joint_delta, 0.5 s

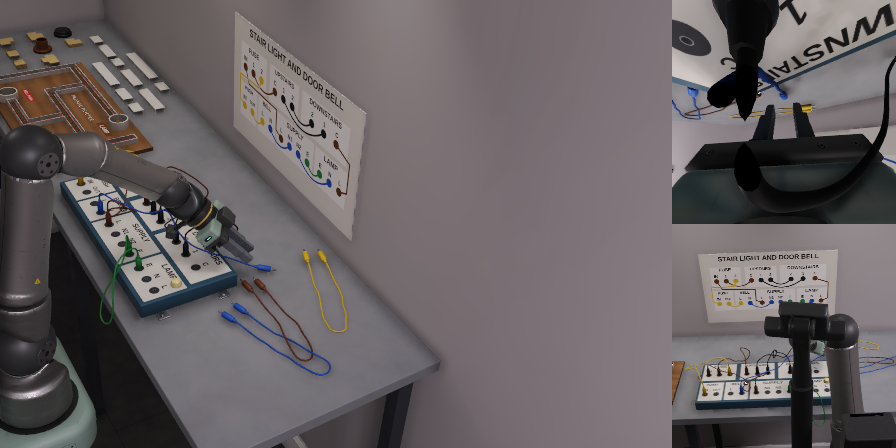R joints -33 7 -14 124 -67 37 -76, 533 41 52, 61 -39 -69, 54 84 0, 26. Torso joints 342. Base. Camera -151 -1177 1168, 49 64 -59, 83 -55 9

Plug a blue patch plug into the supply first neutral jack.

R483494500517428519573500 B500500500
